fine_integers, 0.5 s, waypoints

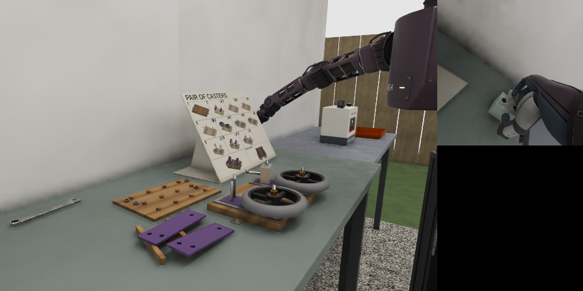R 479 -610 38, 8 12 -99, 85 -52 0, 24, tips 13 14 90, 14 65 91, 6 36 62, -8 34 56, -18 33 50. Base. Camera 493 803 307, 9 -97 -21, -100 -9 1
47922,-60974,3757,-26815,-14974,-1897,2371,1314,1416,9042,1381,6470,9094,563,3625,6210,-803,3360,5556,-1781,3293,4992,0,0,0

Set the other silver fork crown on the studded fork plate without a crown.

47906,-61016,3795,-26813,-14970,-1896,1678,1414,1817,9042,1380,5807,9142,564,3626,6219,-808,3361,5491,-1773,3298,4984,3,2,0
